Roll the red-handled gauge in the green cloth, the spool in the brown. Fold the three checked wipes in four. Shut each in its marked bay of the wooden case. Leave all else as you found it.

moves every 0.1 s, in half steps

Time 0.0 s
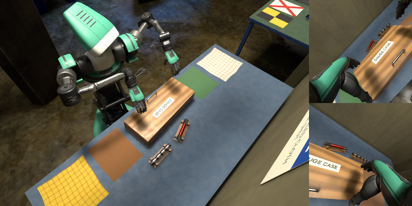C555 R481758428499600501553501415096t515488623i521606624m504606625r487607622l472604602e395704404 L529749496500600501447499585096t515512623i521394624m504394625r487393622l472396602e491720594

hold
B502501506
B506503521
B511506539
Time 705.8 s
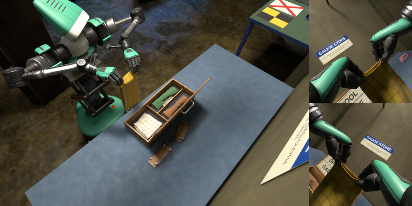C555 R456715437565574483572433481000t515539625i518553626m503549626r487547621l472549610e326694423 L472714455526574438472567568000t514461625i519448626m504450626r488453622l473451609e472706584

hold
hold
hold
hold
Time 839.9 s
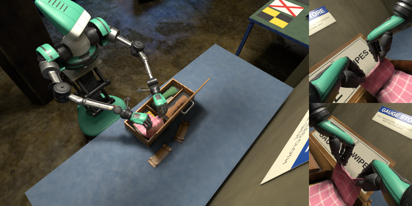C555 R496777401553584486581445479000t514538626i520551626m503548626r488547622l473549609e371729426 L513776419518584448473555579000t515460625i522447626m503450626r487453622l473451610e472745543

R474530519505498516500 L476530514515510506500
R472534523503498516500 L475532520515510506500
R472534523503498516500e494472499 L474532521517510505500
R472534523503498516500e500468503 L472534520515510503500
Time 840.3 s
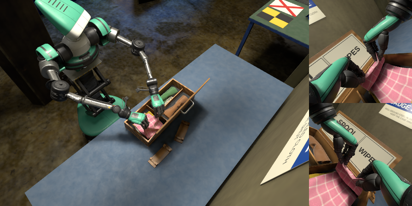C555 R491784406544589489587455479000t514538626i520551626m503548626r488547622l473549609e370724426 L508783423512589457477545586000t515460625i522447626m503450626r487453622l473451610e473745545

R471534521505498516500 L474534519515508503500
R470536524505500516500t503526490 L472536520517508505500
R472534523504500517500 L474534519517508505500
R475534520503502516500e501492502 L475532517515508503500
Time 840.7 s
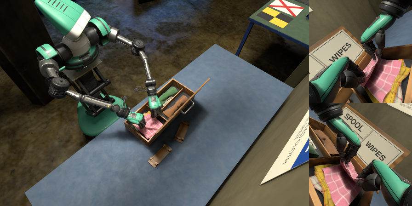C555 R484791410533594492591466478000t515538626i520551626m503548626r488547622l473549609e370719427 L502791427507594466481535592000t515460625i522447626m503450626r487453622l473451610e473746546

R477530519503502513500e497502497 L479530515513506503500
R480526516504502512500e495504497 L484526513513506503500
R486520511503500510500e500502500 L488520510510504502500
R489514509501500507500 L492512506506502501500
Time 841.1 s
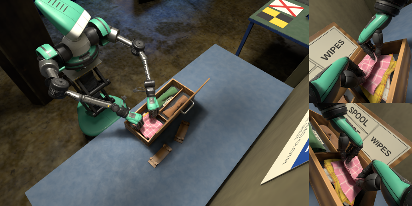C555 R481797413526596494593473476000t515539626i520551626m503548626r488547622l473549609e370719426 L499796430504596473483527595000t515460625i522447626m503450626r487453622l473451610e473746547

R492508506 L494508505506502501500
R497502503500500503500 L497502503503502500500
hold
R500498500
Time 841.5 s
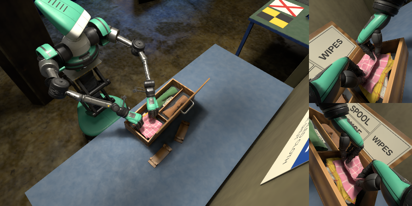C555 R480797414525597493594475476000t515539626i520551626m503548626r488547622l473549609e370719426 L498797430504597474484526595000t515460625i522447626m503450626r487453622l473451610e473747546

hold
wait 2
R494500502 L497500505
R492500506t502521492i500490496m501496497r500503500l499502500 L493500508t502481492i498512495m501503497r500497500l499497500
R492500506t501506496i501503500m501506499r499510501l498509501 L493500508t501495497i499500499m501495499r499490501l498490501
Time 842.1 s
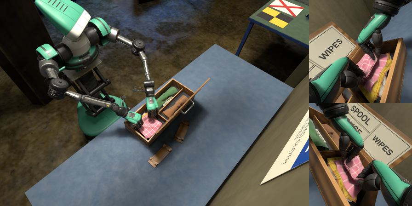C555 R479798415525597493594475476000t515539626i521551626m503549626r488548622l472550609e369720426 L497797431504597474484526595000t515460625i522446627m504449625r487452621l472450610e473747547

R494498505t500493499i500511500m501511499r500515501l499517500 L494500505t500509499i499491499m501488500r500485501l499484500
R495500504t500490499i500510499m501516499r500515500 L495500504t500513499i499488499m500487500r500485500l500484500
R495500504t500487500i500514498m500514500r500510499l501508499 Lt500515500i499487499m500488500r501489499
Rt500493500i500508499m500507500l501505500 L497498503t500508500i500494499m500495500l501495499
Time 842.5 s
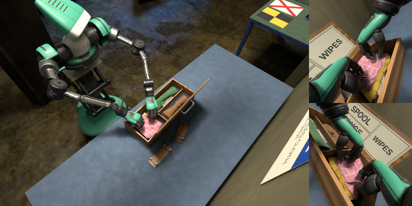C555 R478798415525597493594475476021t515529624i521564625m504565625r487564622l472565609e368720425 L497797432504597474484526595022t515472624i521434625m504435625r488435621l472433610e474747548

R497498503t500498500r500502500 Lt500502500i500499500r500498500
R498498504 L497500503
Ri500499500 L497500503
R497500503 L497500503
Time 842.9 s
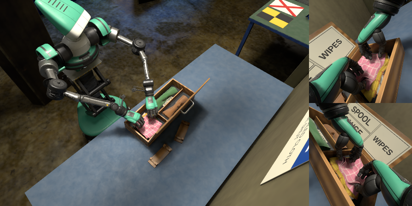C555 R478798416525597493594475476022t515528624i521566625m504565625r487566622l472568609e367720425 L496797432504597474484526595023t515472624i521434625m504434625r487434622l472432609e474747549

L497498503
hold
hold
hold
R497496503 L497496503
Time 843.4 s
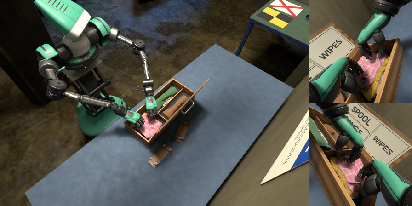C555 R478798416524597493594475476022t515528624i521565625m504565625r487566622l472568609e367720424 L496797433504597474484526595023t515472624i521434625m504434625r487434622l472432609e474747549

R494492505500500497500 L494494505
R489486509 L491486508497500500500
R484482513499500496500 L486480511e509488521
R483470517 L484470515494500499500e511484527
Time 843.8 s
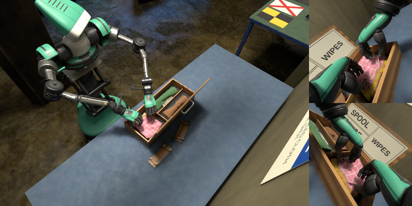C555 R475795418527596493593472476022t515528624i521565625m504565625r487566622l472568609e363720423 L494794434504596473484527595023t515472624i521434625m504434625r487434622l472432609e475746552

R481462518499500496500 L483462517494500499500
R486450514498500494500 L484452515494498499500
R486450509498500494500 L487446513494496499500
R493444503498500494500 L493444511493494498500
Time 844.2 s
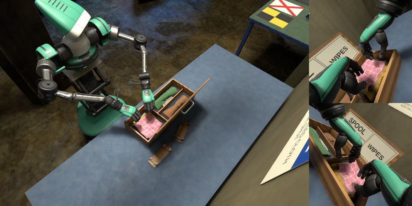C555 R473785420531595492592468476022t515528624i521565625m504565625r487566622l472568609e357718420 L491784437506595469482532593023t515472624i521434625m504434625r487434622l472432609e477743558

R494446499498500494500 L498446510494492499500
R496448498499500493500 L500448510494490499500
R497452500 L501450507494492499500
R499458498499500496500 L504458505496494498500
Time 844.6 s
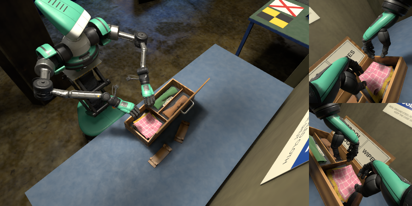C555 R472774420535593491590464477022t515528624i521565625m504565625r487566622l472568609e353714420 L491773439509593465477536590023t515472624i521434625m504434625r487434622l472432609e478740562

R502466499 L504468505497494500500
R502478499e497486503 L504478505
R502486499499500498500e500488503 L501484502497498500500
R500494500
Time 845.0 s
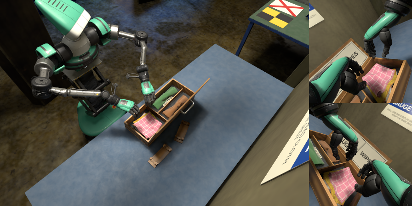C555 R472770419536593490590463477022t515528624i521565625m504565625r487566622l472568609e352711420 L492769439510593464475538589023t515472624i521434625m504434625r487434622l472432609e478739562

hold
hold
hold
R498490501t500502500r500499500l500499500 L501498507
R497478500t501507499i500498500m500498500 L498496517500498500500
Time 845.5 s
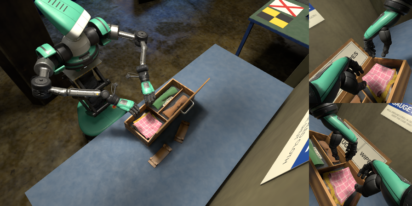C555 R472769419536593490590463477021t515529624i521565625m504565625r487565622l472568609e352710420 L492769440510593464475538589023t515472624i521434625m504434625r487434622l472432609e478739563

R486460496501500502500t500502500i500501500m500499500 L497494531501496502500
R474450490503502503500t500499500i500499500 L494494543501494502500
R452446479505508509500 L494492556502492499500
R435454473507512515500e448458506 L492490563502492499500e502486560
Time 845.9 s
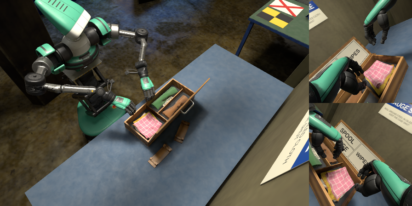C555 R466759416532594491590467473019t515530624i521564625m504564625r487565622l472567609e347704421 L491768449512593465471537588023t515472624i521434625m504434625r487434622l472432609e479739571

R424458469508514517500e440464505 L490488564501492502500e501486561
R421462469508514517500e438476503 L492488566501492502500
R421462466508512517500e437486502 L492490566501492502500
R422460468508512517500e440492502 L492488566501492502500
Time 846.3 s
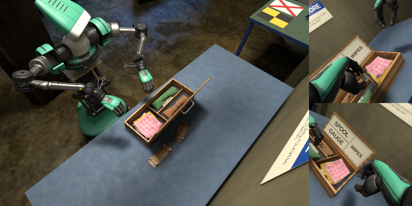C555 R449752410521598494590478463020t515529624i521564625m504564625r487565622l472567609e334699421 L489766463513593466465537586023t515472624i521434625m504434625r487434622l472432609e478736584

R421462469508512517500e444494504 L492490566503492500500
R421462469508512517500 L493490565503492500500
R421462466508512517500 L493490565501492502500
R423462465508514517500 L492490566501492502500
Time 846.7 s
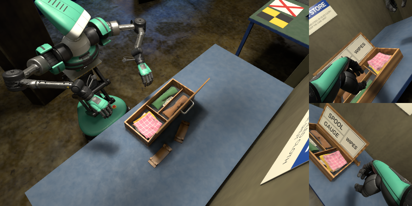C555 R433744403510599498589490455020t515529624i521564625m504564625r487565622l472567609e323699422 L487764477515593467460536584023t515472624i521434625m504434625r487434622l472432609e475734596

R423460465508514517500 L492490566501492502500
R421462466508514517500 L492490566503492500500
R421462466507512518500 L493490565503492500500
R421460466507512518500 L493490565501492502500
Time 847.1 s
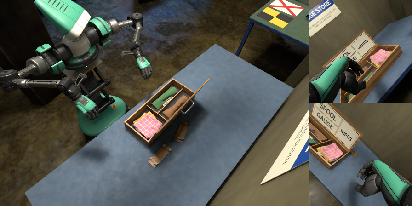C555 R417736397499600503585502447020t515529624i521564625m504564625r487565622l472567609e315700423 L486762490517594469455535582023t515472624i521434625m504434625r487434622l472432609e469731609

R421462466508514517500 L494490566501492502500
R421462466507514515500 L493490565501492502500
R429466470507512515500 L492490560503492500500
R439470472506510513500e492510499 L492492550503494500500
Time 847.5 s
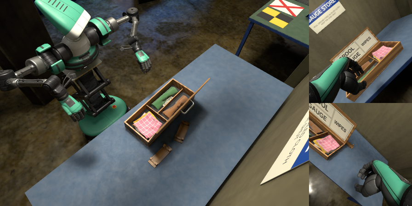C555 R401729391490599509579513440020t515529624i521564625m504564625r487565622l472567609e309701424 L484760503518594471450534580023t515472624i521434625m504434625r487434622l472432609e460727621

R457478478503508510500e497510497 L496494537501496502500
R473488486503504507500 L499498521
R487494493 L500498510500498500500
R496498498
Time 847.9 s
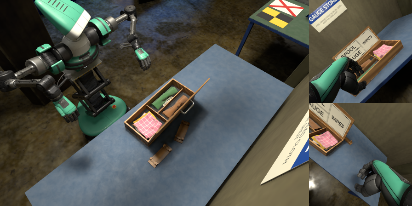C555 R396727388487598511577518438020t515529624i521564625m504564625r487565622l472567609e309703424 L484759507519594471449534579023t515472624i521434625m504434625r487434622l472432609e455726625

hold
hold
hold
B502503500
B505509500
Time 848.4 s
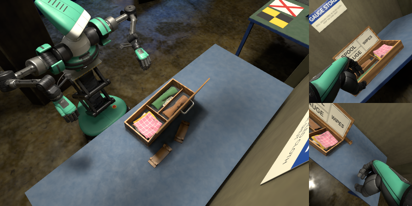C555 R396727388487598511577517438020t515529624i521564625m504564625r487565622l472567609e309703424 L484759507519594471449534579023t515472624i521434625m504434625r487434622l472432609e456726625

B509516499
B512522499
B516528499
B519534499
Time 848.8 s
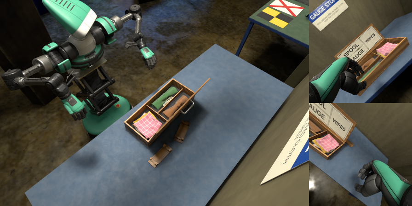C555 R407727392487598511577517438020t515529624i521564625m504564625r487565622l472567609e318703427 L495759511519594471449534579023t515472624i521434625m504434625r487434622l472432609e465726628

B522540498
B525545498
B528550498
B530555498
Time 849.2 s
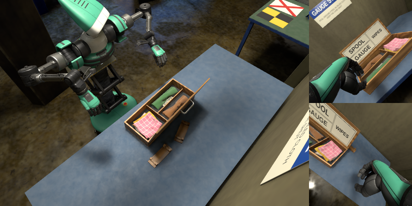C555 R427727399487598511576517438020t515529624i521564625m504564625r487565622l472567609e337703434 L515759517519594471449534579023t515472624i521434625m504434625r487434622l472432609e485726634

B532559498
B534561498
B536563498
B537565497
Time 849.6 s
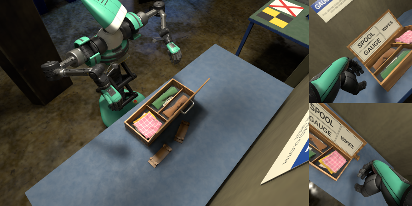C555 R454727408487598511576517437020t515529624i521564625m504564625r487565622l472567609e363703443 L543759525518594471450534579023t515472624i521434625m504434625r487434622l472432609e513726643

B537567497
B537567498
B537567498
B537565497
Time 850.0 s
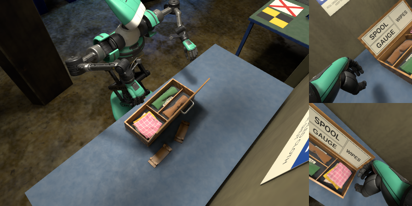C555 R483727418487598511575518437020t515529624i521564625m504564625r487565622l472567609e393703453 L573759534518594471450534580023t515472624i521434625m504434625r487434622l472432609e543726652

B536564497
B534562498
B533559498
B531555498
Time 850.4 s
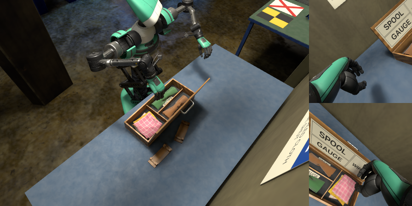C555 R509727426487598511575518436020t515529624i521564625m504564625r487565622l472567609e420703463 L600759542518594471451534580023t515472624i521434625m504434625r487434622l472432609e572726660

B529551498
B525547498
B523542498
B520536499
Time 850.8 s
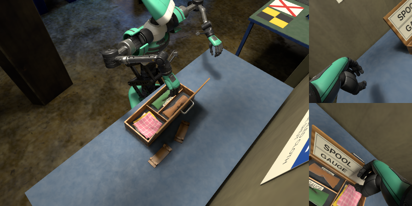C555 R529727432487598511575518436020t515529624i521564625m504564625r487565622l472567609e440703470 L620759548517594471451534580023t515472624i521434625m504434625r487434622l472432609e594726666

B517530499
B513524499
B510517499
B506510500
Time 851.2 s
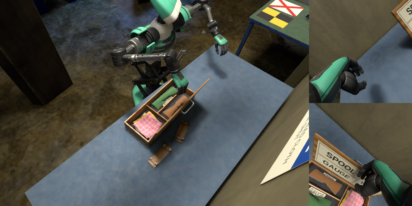C555 R539727435487598511574518436020t515529624i521564625m504564625r487565622l472567609e452703473 L630759550517594470451534580023t515472624i521434625m504434625r487434622l472432609e605726669

hold
hold
hold
hold
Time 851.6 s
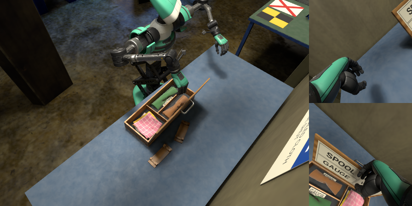C555 R538727435487598512574517436020t515529624i521564625m504564625r487565622l472567609e453703474 L630759550518594471451534580023t515472624i521434625m504434625r487434622l472432609e606726669

hold
hold
hold
hold
